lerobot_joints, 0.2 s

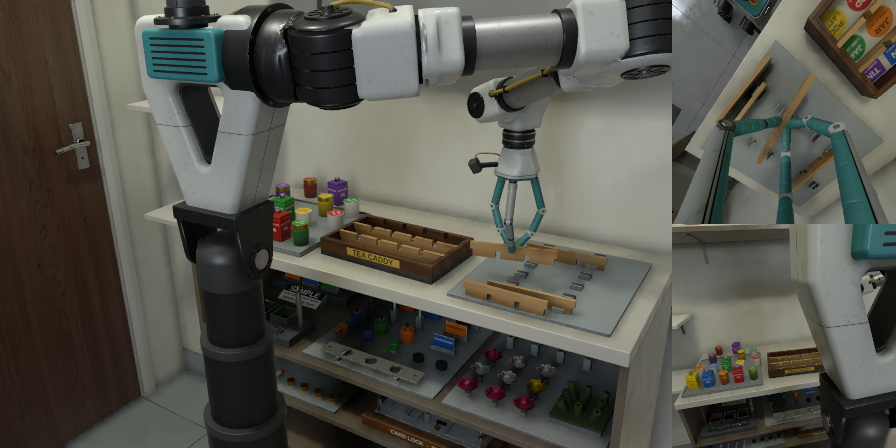R joints 99 61 -121 120 81 -68 51, 485 -303 90, 0 -1 -100, 99 14 0, 3, tips 0 -9 198, 4 6 197, -4 6 197. Torso joints 497. Base. Camera -679 -682 604, 77 53 -36, 55 -83 -4
{"j1.pos": 99.1, "j2.pos": 61.2, "j3.pos": -121.2, "j4.pos": 119.9, "j5.pos": 81.4, "j6.pos": -68.2, "j7.pos": 51.5, "grip.pos": 2, "thumb_x.pos": 0.0, "thumb_y.pos": -9.0, "thumb_z.pos": 198.3, "index_x.pos": 3.9, "index_y.pos": 6.1, "index_z.pos": 197.1, "middle_x.pos": -4.0, "middle_y.pos": 6.1, "middle_z.pos": 196.9, "t1.pos": 496.8, "forward.pos": 0.0, "left.pos": 0.0, "turn_left.pos": 0.0}

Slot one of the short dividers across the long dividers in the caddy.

{"j1.pos": 98.7, "j2.pos": 58.4, "j3.pos": -120.5, "j4.pos": 120.2, "j5.pos": 81.6, "j6.pos": -68.3, "j7.pos": 43.3, "grip.pos": 14, "thumb_x.pos": 0.0, "thumb_y.pos": 14.0, "thumb_z.pos": 188.3, "index_x.pos": -19.0, "index_y.pos": -10.9, "index_z.pos": 184.1, "middle_x.pos": 17.4, "middle_y.pos": -10.4, "middle_z.pos": 184.5, "t1.pos": 496.8, "forward.pos": 0.0, "left.pos": -0.1, "turn_left.pos": 0.0}
